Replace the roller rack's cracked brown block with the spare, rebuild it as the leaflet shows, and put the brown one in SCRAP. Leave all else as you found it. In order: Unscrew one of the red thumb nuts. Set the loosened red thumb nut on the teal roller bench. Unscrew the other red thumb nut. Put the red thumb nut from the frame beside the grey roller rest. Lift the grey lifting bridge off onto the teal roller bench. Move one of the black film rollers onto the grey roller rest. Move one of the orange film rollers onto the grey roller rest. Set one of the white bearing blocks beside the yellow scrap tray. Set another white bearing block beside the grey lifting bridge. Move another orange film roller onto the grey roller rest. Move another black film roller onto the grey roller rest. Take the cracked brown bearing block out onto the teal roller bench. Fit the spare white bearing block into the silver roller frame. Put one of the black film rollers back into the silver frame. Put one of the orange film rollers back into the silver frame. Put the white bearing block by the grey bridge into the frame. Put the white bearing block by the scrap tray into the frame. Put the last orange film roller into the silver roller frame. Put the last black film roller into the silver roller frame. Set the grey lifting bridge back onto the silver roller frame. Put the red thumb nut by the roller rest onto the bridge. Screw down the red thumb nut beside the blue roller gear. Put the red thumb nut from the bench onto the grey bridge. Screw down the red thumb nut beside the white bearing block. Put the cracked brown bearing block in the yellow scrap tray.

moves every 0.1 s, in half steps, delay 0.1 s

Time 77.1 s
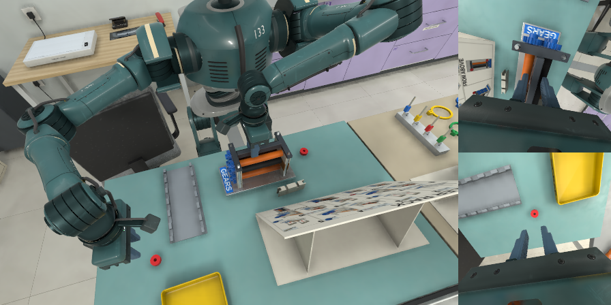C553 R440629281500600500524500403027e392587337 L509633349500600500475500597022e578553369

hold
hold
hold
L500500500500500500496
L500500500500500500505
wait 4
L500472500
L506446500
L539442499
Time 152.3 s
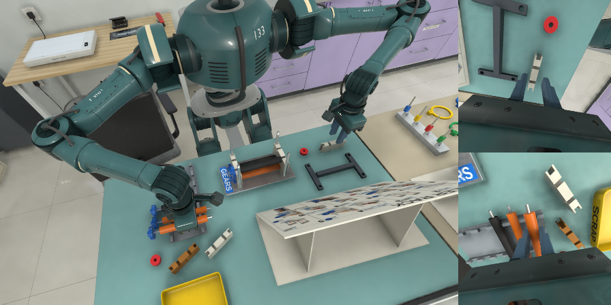C553 R465651304500600500523500403019e397593334 L581651374500600500475500597030e628583431

R559424556
R569432569
R572434572
R574440572
R576450575
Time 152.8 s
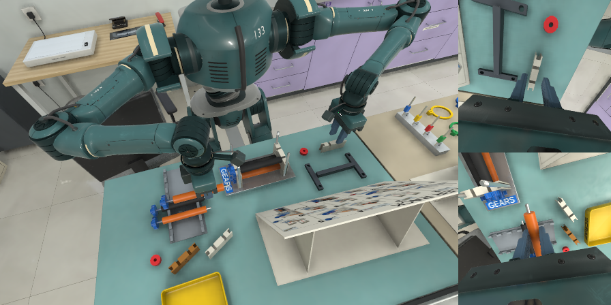C553 R481631318500600500523500403019e407585327 L581651374500600500475500597030e628583431

R581470579
R586488583e596482474
R588496583501498498500e604480481
R586500583
R577500576
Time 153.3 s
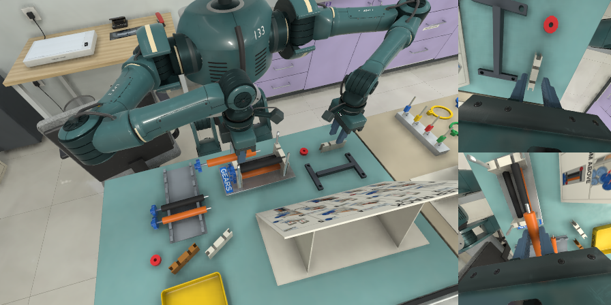C553 R503623339500600500524500403019e432579320 L581651374500600500475500597030e628583431

R567502563
R549504547
R532506530
R514502515
hold
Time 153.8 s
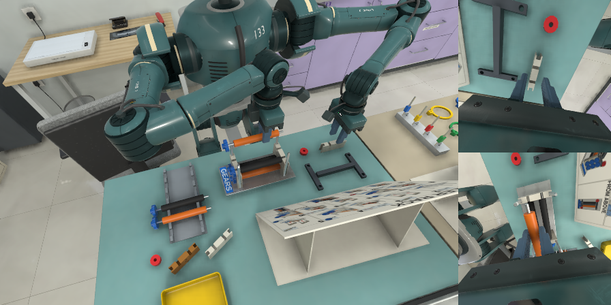C553 R519624354500600500524500403019e453577320 L581651374500600500475500597030e628583431

R500500500
R500500500498500499500
hold
hold
hold
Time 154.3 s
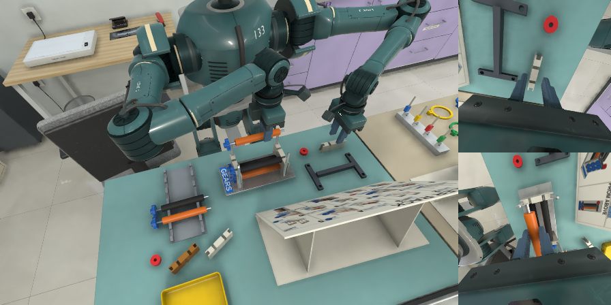C553 R519624355501600500524500403019e453577320 L581651374500600500475500597030e628583431

R500522500
R500546500
R500560500502500501500
R500562500
R500556500
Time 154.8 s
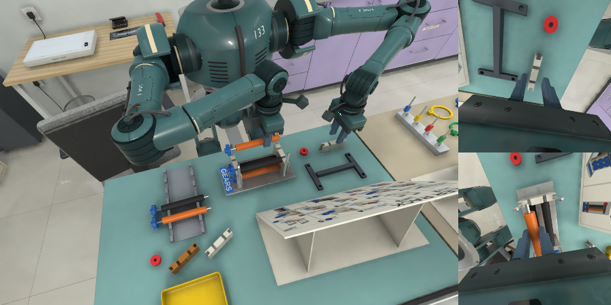C553 R519632355501600500524500403019e453582320 L581651374500600500475500597030e628583431

R500548500
R500536500
R500526500
R500522500
R502520501
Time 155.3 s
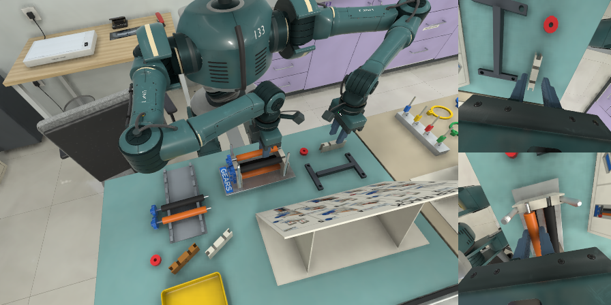C553 R519644355500600500524500403019e453588320 L581651374500600500475500597030e628583431

hold
R500504500
hold
hold
hold
R500500500501500498510
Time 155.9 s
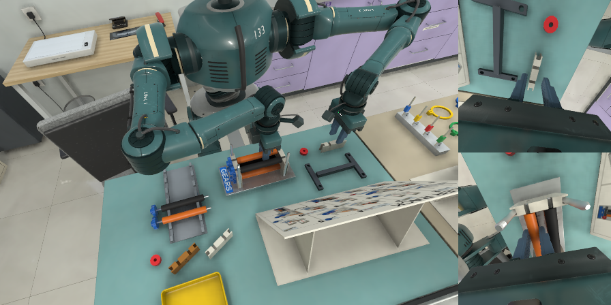C553 R519647355500600500524500403019e454590320 L581651374500600500475500597030e628583431

R500500500501500498508
hold
hold
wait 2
L500522500
L500544500
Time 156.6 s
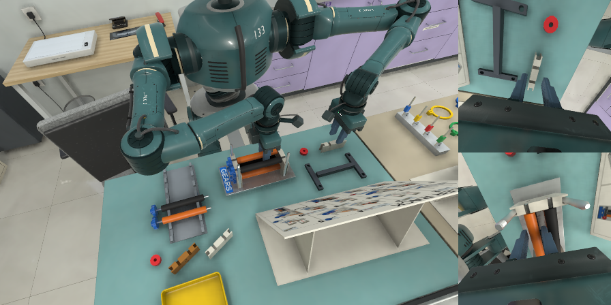C553 R519647355501600500524500403027e453590320 L581651374500600500475500597030e628583431

R500500500 L500548500
L500538500500500500478
L500522500
hold
hold
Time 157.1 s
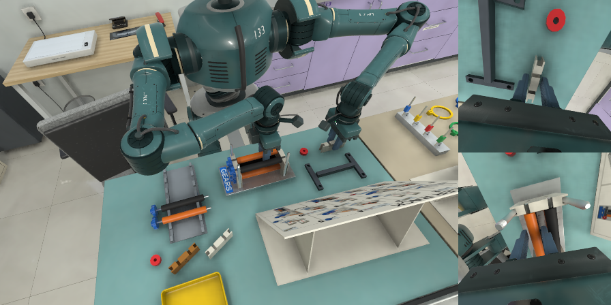C553 R519647355501600500524500403027e453590320 L581661374500600500475500597021e628585429

hold
hold
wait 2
R500474500
R500446500
R499422497
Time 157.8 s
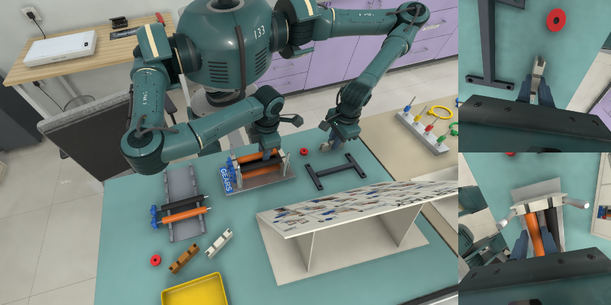C553 R519645355501600500524500403027e453589320 L581661374500600500475500597014e628585429

R495414490499498502503 L498496499
R480430461499490502500 L496476499500504500500
R461456429500482500500 L489452494500510500500
R448480406500478500500 L465432484501532498500e497468467
R443498396499478502500 L440426473501556498500
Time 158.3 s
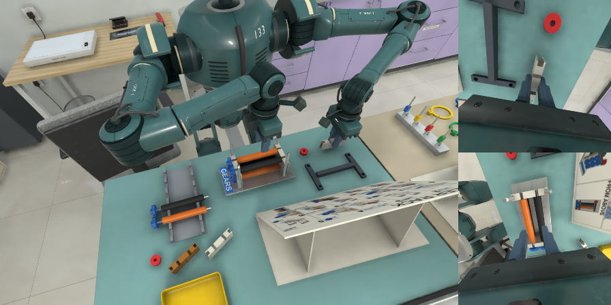C553 R515627347501600500531500405030e446580319 L580656373499600500478500598014e628584429

R443516396499476502500 L423428467501572498500
R446532399500476500500 L415434464502580501500
R449546404500478500500 L414436462502582501500
R450554406499478502500 L414436462500582500500e452456405
R450558406499478502500 L414436462500582500500e446454411
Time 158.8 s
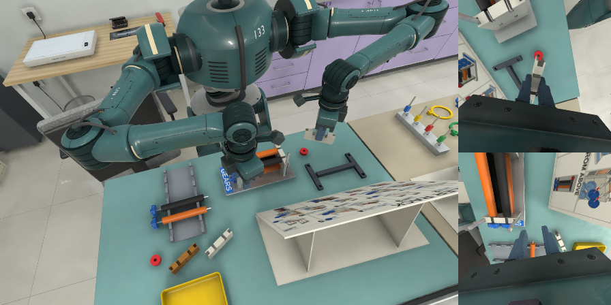C553 R500632320501600500550500413030e426585321 L560637365501600500542499591014e622574406

R451556409500478500500 L413438464500582500500
R454554414500480500500 L417450465500576500500
R459548424498482499500 L426466468500568500500
R468538440498486499500 L445484475502554501500
R478526459498490499500 L462496482500538500500
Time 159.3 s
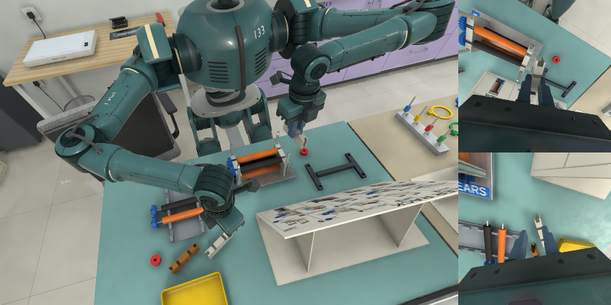C553 R487647296500600500565500424030e418591323 L538623356501600500591499541014e606565385

R491512478497494501500 L482502492500520500500
L494502498
R500500500500500500500
hold
R500500500
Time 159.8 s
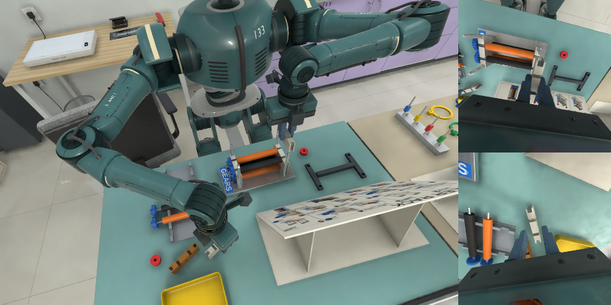C553 R484650291500600500569500428030e417592324 L532623353501600500597499523014e602565380

hold
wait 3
L499502502
L500506506499498502500
L500510506
L500510506501498503500
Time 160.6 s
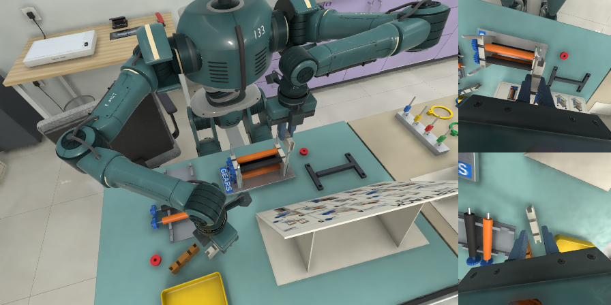C553 R484650291500600500569500428030e417592324 L532624354501600500597499524014e603566380

L501510504
L501510504
L499510502500498500500
L499510502
L500510500e500500500
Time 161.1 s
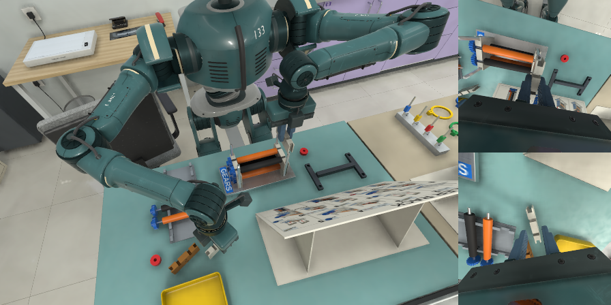C553 R484650291500600500569500428030e417592324 L532626355500600501597500526014e603567380

L500510500e500500500
L500510500
L500510500
L501510498
L501510498
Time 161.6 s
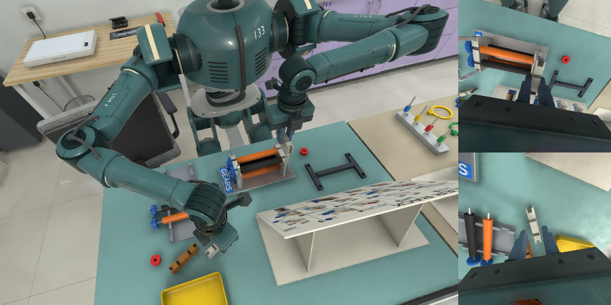C553 R484650291500600500569500428030e417593324 L532629355500600501597500526014e603568380

hold
hold
hold
L500518500
L500534500
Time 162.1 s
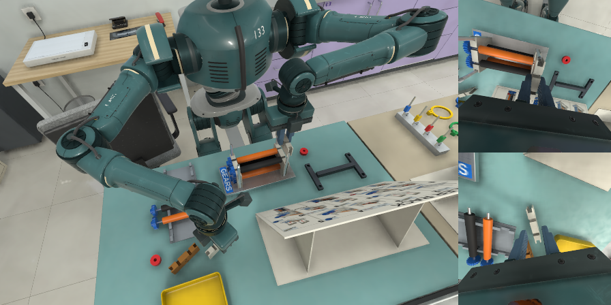C553 R484650291500600500569500428030e417592324 L532631355500600501597500526014e603569380

L500540500
L500536500
L500528500
L500518500
hold
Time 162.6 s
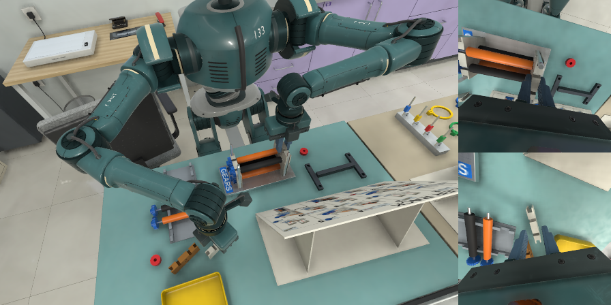C553 R484650291500600500569500428030e417592324 L532640355500600501597500526014e603574379

hold
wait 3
L500502500500500500516
hold
hold
hold
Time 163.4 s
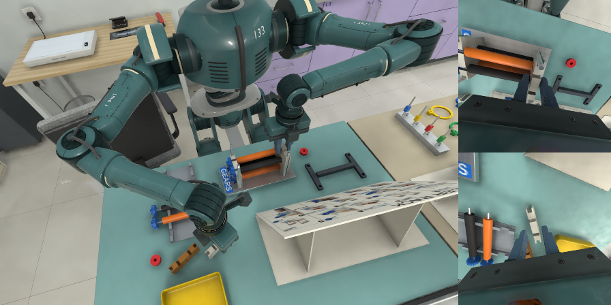C553 R484650291500600500569500428030e417593324 L532640355500600500597500526027e603574378

hold
hold
R500522500
R500544500500498500500
R499550502
R500540500500500500478
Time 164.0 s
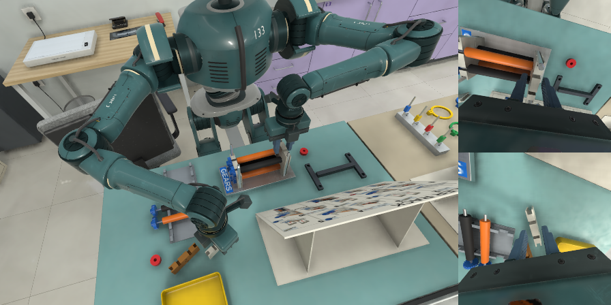C553 R484655291500600500569500428030e417594324 L532640355500600500597500526030e603574378

R502524501
hold
hold
hold
hold
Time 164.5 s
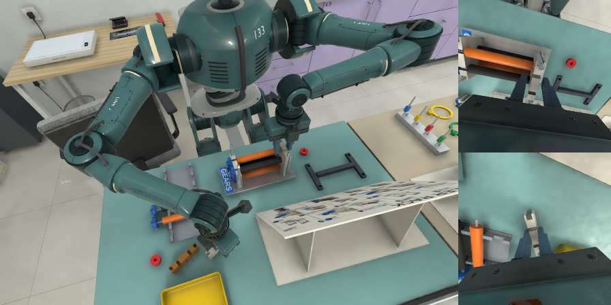C553 R484661291500600500569500428014e418597324 L532640355500600500597500526030e603574378

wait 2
R499476504500498500500 L500472500
R502450511500492500500 L504442499500496500497e504464512
R510428537500478500500 L527432497500472500500e517458529
R516420563500464500500e492460499 L551444492500442500500e533470545
R520416577500454500500 L576492488500414500500e545496554
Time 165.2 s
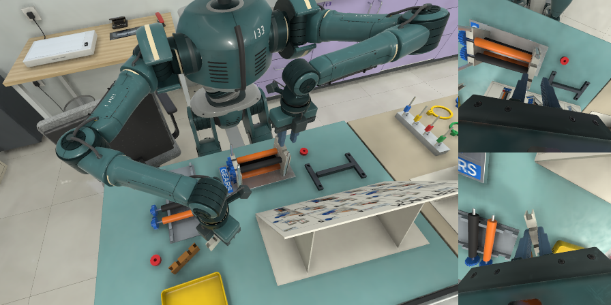C553 R485649296500600500577500436014e416593324 L536629355500600500592500539027e605568382

R521418586502448501500 L590542485500398500500e549520555
R522422588501446503500 L594576484500394500500e546538552
R524424589501446503500 L594586484500394500500e540542550
R525430593502446501500 L587584486500400500500
R525440598502444501500 L579578487498410499500
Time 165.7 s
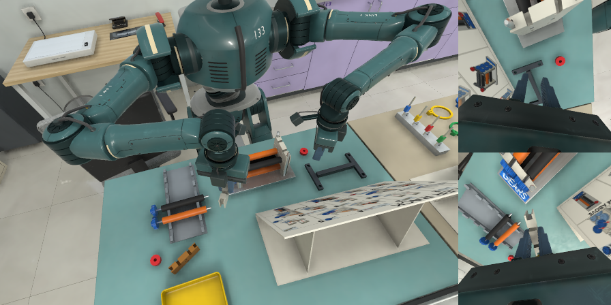C553 R492628319500600499598500479014e417583323 L560643350499600501523500597027e617574396

R525464593502444501500 L563560490499430497500
R524488584502448501500 L545542492499450497500
R518500565504460501500 L523522495500474500500
R510504544502474501500 L507508498500492500500
R505502523
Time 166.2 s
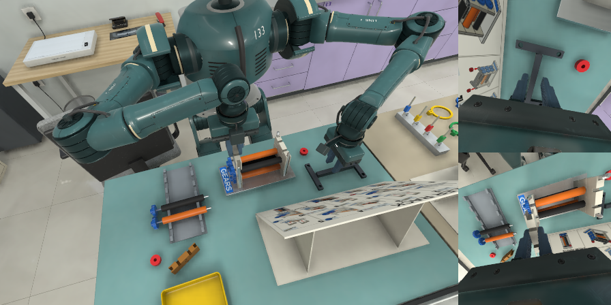C553 R498622340499600500597501522014e426579321 L572655348500600500475500597027e621581402

R502500507501496498500
hold
hold
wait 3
R499502502
R498504506
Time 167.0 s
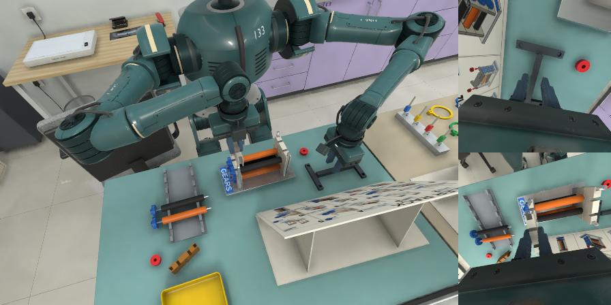C553 R498622342500600500597500526014e427579321 L572655348500600500475500597027e621581402

R497506509500502500500
R495508509
R495508507
R497508508501502498500
R497508508
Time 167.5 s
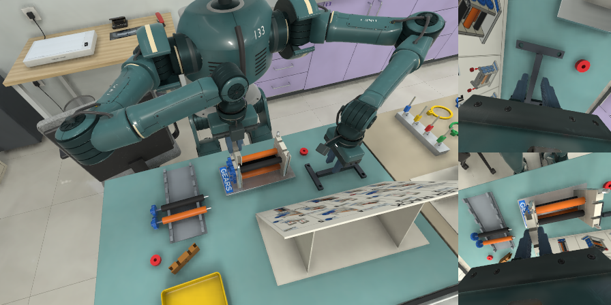C553 R497624344500600500597500525014e427580321 L572655348500600500475500597027e621581402

R499508504
R499510502
R500510500
R500510500
R500510500
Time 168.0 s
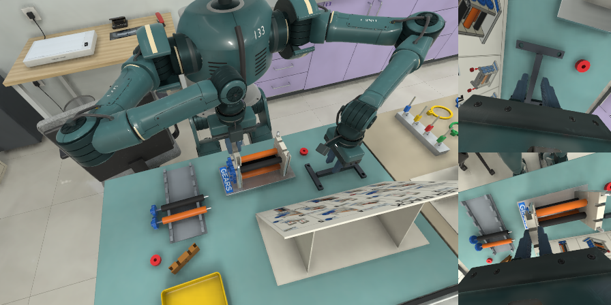C553 R497626345501600501597499524014e426581321 L572655348500600500475500597027e621581402

R500510500
R499512502
R499512502
hold
hold
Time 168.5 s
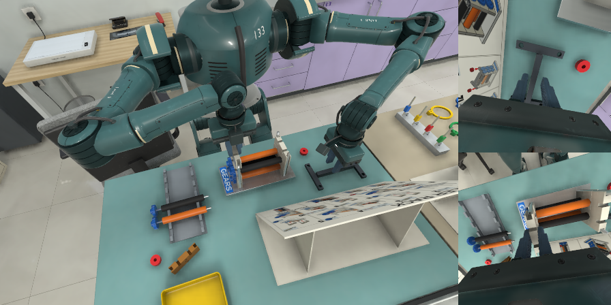C553 R497629345501600500597499524014e426583321 L572655348500600500475500597027e621581402

hold
R499516502
R499532502
R500540500
R500538500
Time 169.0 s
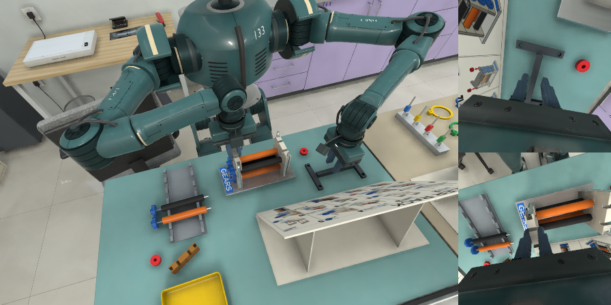C553 R497633345501600500597499524014e426585321 L572655348500600500475500597027e621581402

R502526501
R500516500
hold
R500502500
hold
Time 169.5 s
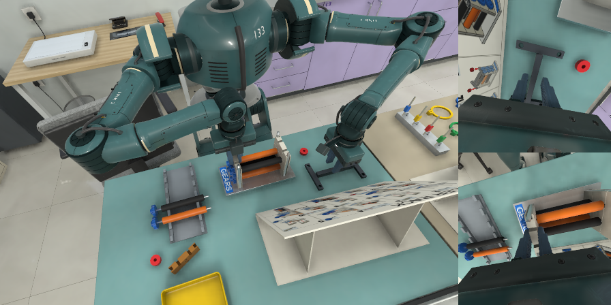C553 R497639345501600500597499524014e426589321 L572655348500600500475500597027e621581402

hold
hold
R500502500500500500516
hold
hold
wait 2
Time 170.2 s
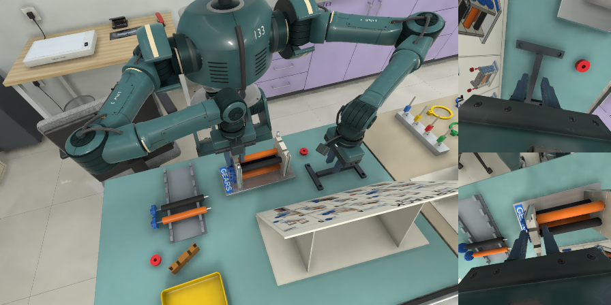C553 R497639345501600500597499524030e426589321 L572655348500600500475500597027e621581402

hold
R500470500e503476499
R497444497500504500497
R478438478500530500500
R456456457502560501500
R436500440500586500500
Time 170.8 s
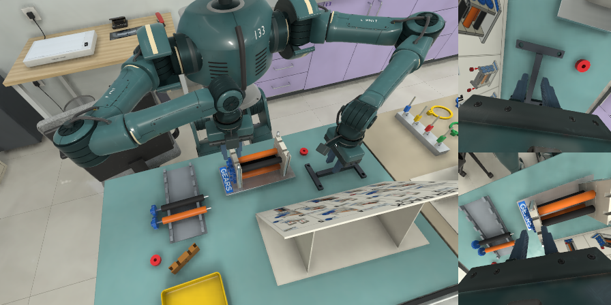C553 R494629342501600500600499509027e423583322 L572655348500600500475500597027e621581402

R425546429499600502500
R422568426501606503500
R422570426500606500500
R427568430498600499500e437518542
R433562437499590502500
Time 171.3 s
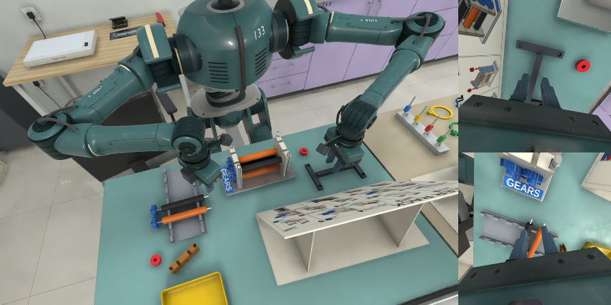C553 R473642323501600501566500425027e401588331 L572655348500600500475500597027e621581402

R447548450499572502500
R464534464499550502500
R481516481498526499500
R494504494498508499500
hold
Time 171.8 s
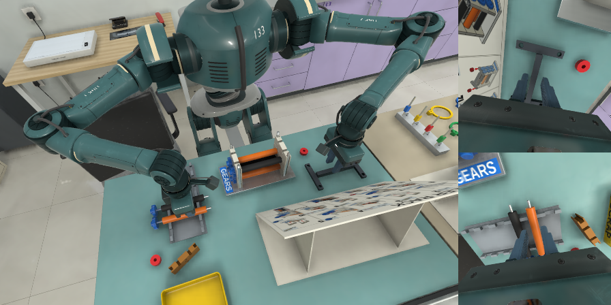C553 R463652313500600500523500403027e393591337 L572655348500600500475500597027e621581402

hold
R502500501
hold
hold
hold
R502522501
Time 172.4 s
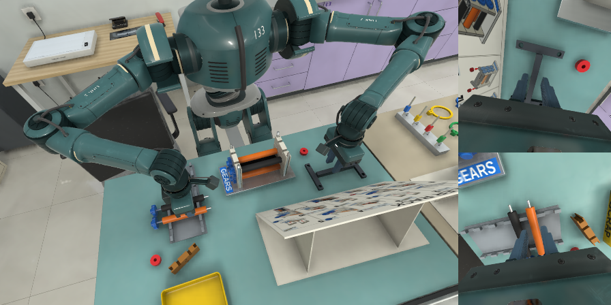C553 R463652313500600500524500403027e393591337 L572655348500600500475500597027e621581402

R502542501
R502548501
R500538500500500500488
R501522503
hold
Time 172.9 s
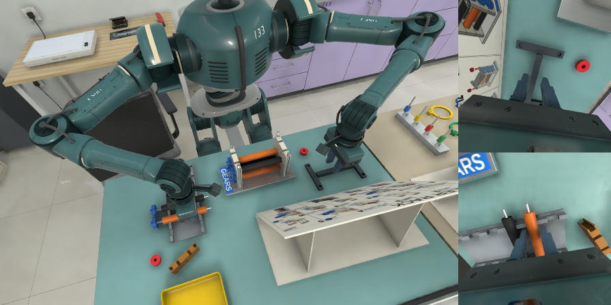C553 R463661313500600500524500403022e394594337 L572655348500600500475500597027e621581402

hold
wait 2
R500472500 L515480505
R500442500 L533456509
R508414503 L549432513
R519402511 L558420516
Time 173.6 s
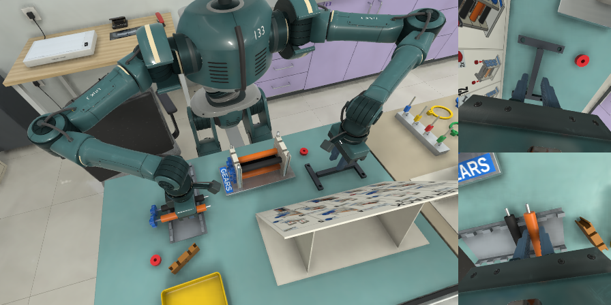C553 R463655313500600500524500403019e393593337 L575651349500600500475500597027e622579406

R546402527e533462473 L560420517e513472555
R570410541 L554430515
R584418546 L541446510
R590424550 L530462506
R597448555 L516480503
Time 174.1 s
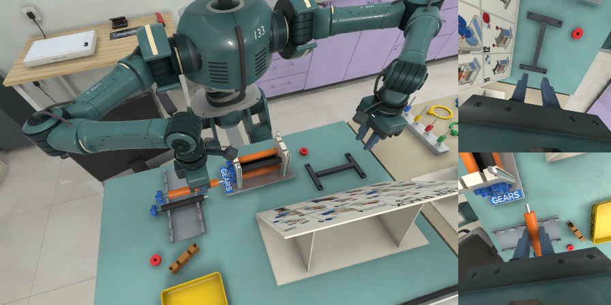C553 R477631321500600500524500403019e404584329 L589632353500600500475500597027e626574419

R606474560
R609492563e619480469
R609496563e617478479
R602498559499500497500
R590502552
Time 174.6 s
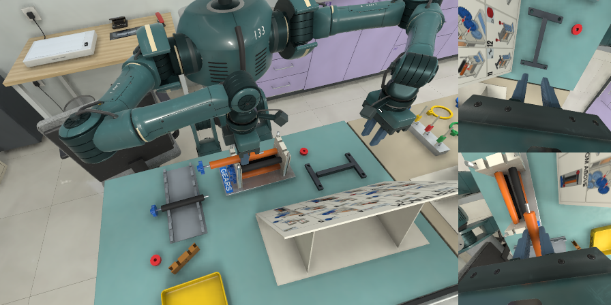C553 R505623337500600501524501403019e434577320 L591629353500600500475500597027e626574420

R567504538
R544506526
R521504512
hold
hold
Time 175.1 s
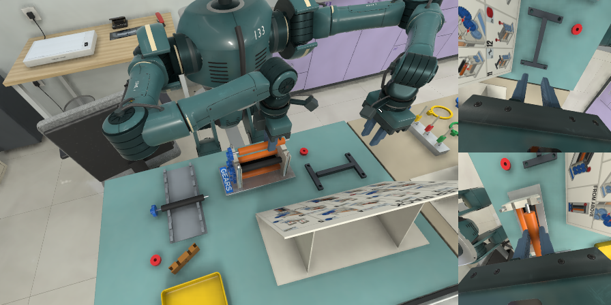C553 R521624346501600500524500403019e452576320 L591629353500600500475500597027e626574420

hold
hold
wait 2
R500520500
R501540503500498500500
R501546503
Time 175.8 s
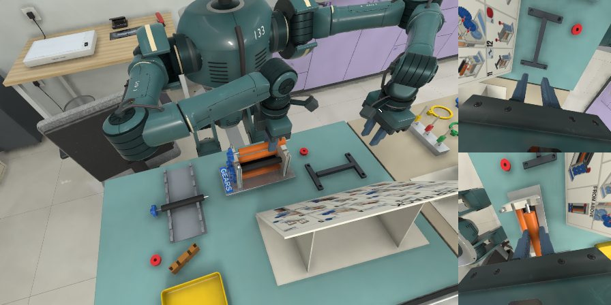C553 R522625346501600500524500403019e452577320 L591629353500600500475500597027e626574420

R500538500
R500530500
R500524500
R499522502
R499520502
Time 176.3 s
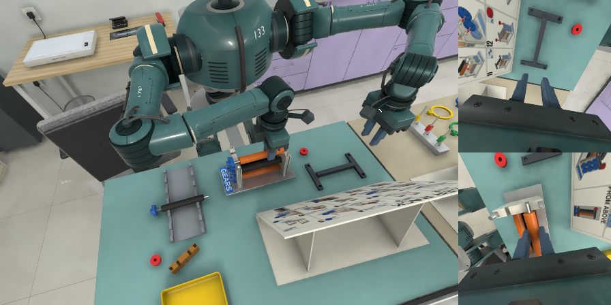C553 R522635346501600500525500403019e452583320 L591629353500600500475500597027e626574420

R500512500
hold
hold
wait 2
R500500500501500498510
R500500500500500500508
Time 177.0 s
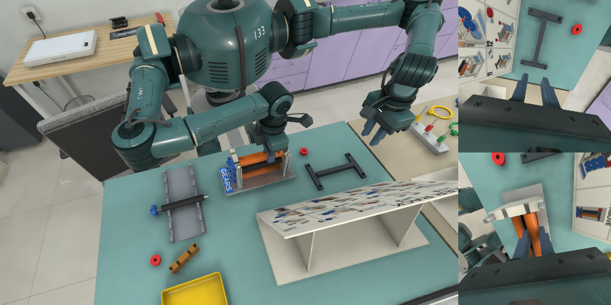C553 R522638346501600500525500403019e452584320 L591629353500600500475500597027e626574420

R500500500500500500500
R500500500
hold
hold
R500476500
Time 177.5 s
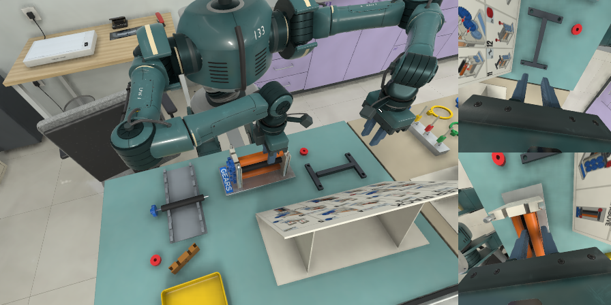C553 R522638346501600500524500403027e451584320 L591629353500600500475500597027e626574420

R496450499
R478436490
R452438481
R420464468
R397494460
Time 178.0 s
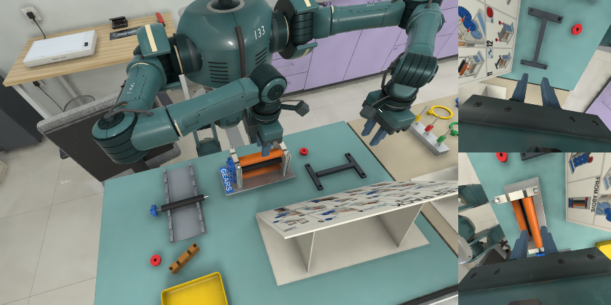C553 R515625343502600500525500403027e446578320 L591629353500600500475500597027e626574420

R388514457501500503500
R390522458
R397540460
R405560463
R409570464e403526547
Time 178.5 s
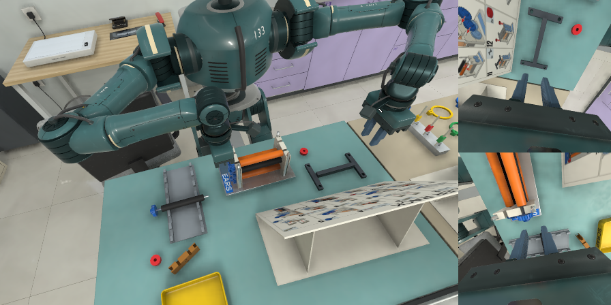C553 R486631332501600500525500403027e414583324 L591629353500600500475500597027e626574420

R413570465
R418564467
R427558473
R442546478499502502500
R461532484
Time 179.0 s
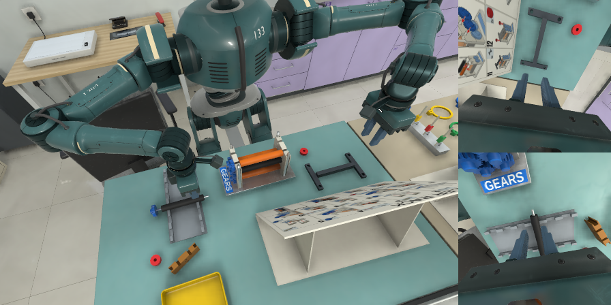C553 R464649324500600500524500403027e392590338 L591629353500600500475500597027e626574420

R480516491
R492504497500500500500
hold
hold
hold
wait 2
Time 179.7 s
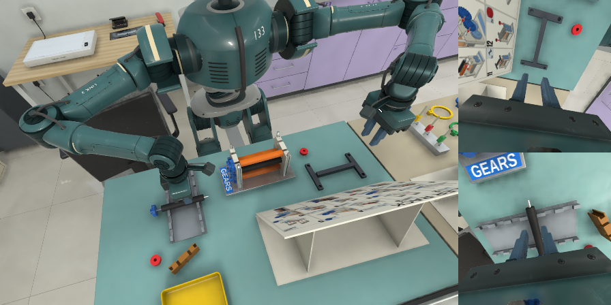C553 R460652323500600500524500403027e388591341 L591629353500600500475500597027e626574420

R503522499
R503542499
R502544501
R502536501500498500488
R500522500
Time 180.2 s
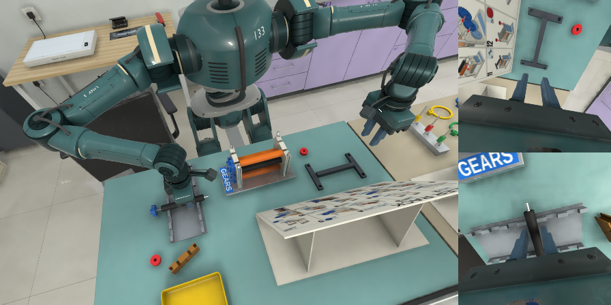C553 R460659323500600500524500403027e389593341 L591629353500600500475500597027e626574420

hold
hold
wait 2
R500472500
R502442501
R518416508
